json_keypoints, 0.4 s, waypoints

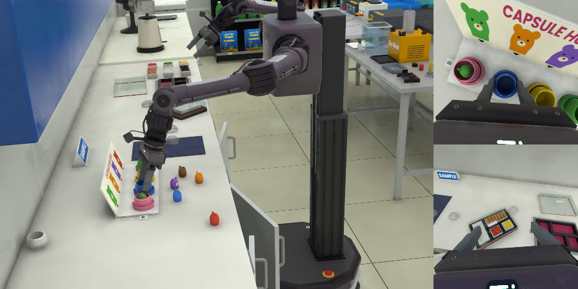R 404 -370 1109, 75 8 -66, 21 -97 11, 110. L 605 487 898, 33 10 -94, 29 -96 0, 48. Base. Camera 450 2042 1664, -5 -92 -39, -100 8 -6
{"right": {"points": [314.0, -379.6, 1187.9, 390.3, -306.5, 1101.6, 417.1, -432.9, 1116.2]}, "left": {"points": [565.4, 475.4, 1010.5, 615.2, 454.8, 898.1, 595.6, 520.1, 898.1]}, "base": [0.0, 0.0, 0.000]}

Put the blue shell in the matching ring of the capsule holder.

{"right": {"points": [314.2, -379.1, 1187.9, 390.6, -306.0, 1101.6, 417.4, -432.3, 1116.2]}, "left": {"points": [565.4, 475.6, 1009.9, 616.9, 448.8, 897.3, 593.6, 526.4, 897.3]}, "base": [0.0, 0.1, 0.000]}
